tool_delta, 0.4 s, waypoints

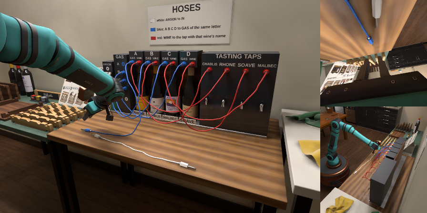R -356 344 895, -68 64 34, -44 1 -90, 25. Camera 427, -1 32 95, 100 3 0

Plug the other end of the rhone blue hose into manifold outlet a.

R524500524486500490500
